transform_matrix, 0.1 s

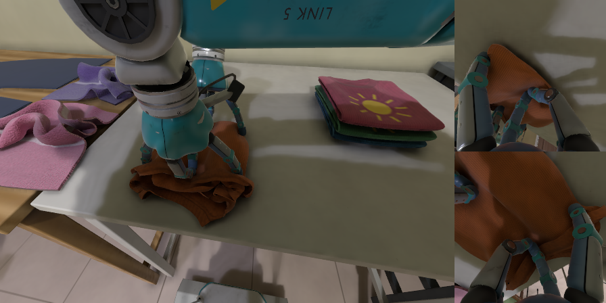R 322 96 25, 10 1 -99, -99 -1 -10, 0, tips 0 -5 123, 76 0 121, 0 4 123, -76 0 122. L 437 99 17, -43 1 -90, 90 0 -43, 0, tips 0 4 123, 76 0 121, 0 -4 123, -77 0 121. Base. Head 9 46. Camera 157 12 243, 69 10 -72, 15 -99 0
right matrix: 0.010 -0.995 0.100 0.322 -1.000 -0.009 0.009 0.096 -0.008 -0.100 -0.995 0.025; gripper: 0.000; thumb: 0.000 -0.005 0.123; index: 0.076 0.000 0.121; middle: 0.000 0.004 0.123; ring: -0.076 0.000 0.122
left matrix: 0.002 0.905 -0.426 0.437 1.000 0.002 0.008 0.099 0.008 -0.426 -0.905 0.017; gripper: 0.000; thumb: 0.000 0.004 0.123; index: 0.076 0.000 0.121; middle: 0.000 -0.004 0.123; ring: -0.077 0.000 0.121
base: 0.000 0.000 0.000
head: 0.151 0.799

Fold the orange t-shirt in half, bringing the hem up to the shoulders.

right matrix: 0.010 -0.996 0.085 0.313 -1.000 -0.010 0.007 0.096 -0.006 -0.086 -0.996 0.025; thumb: 0.000 0.006 0.116; index: 0.075 0.000 0.122; middle: 0.000 -0.014 0.112
left matrix: 0.002 0.904 -0.427 0.436 1.000 0.002 0.010 0.099 0.010 -0.427 -0.904 0.016; thumb: 0.000 -0.005 0.116; index: 0.075 0.000 0.122; middle: 0.000 0.013 0.112; ring: -0.076 0.000 0.122
